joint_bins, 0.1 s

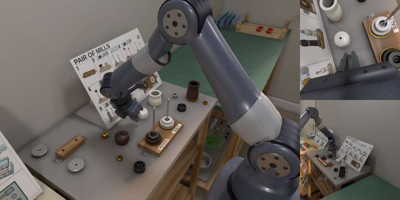R joints -2 50 82 -34 55 -65, 545 -87 46, -2 -46 -89, -100 3 0, 13. Torso joints 532. Base. Camera 95 489 648, 45 -68 -58, -83 -55 1

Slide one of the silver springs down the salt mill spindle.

130 122 128 132 137 134 0 128 128 128 128
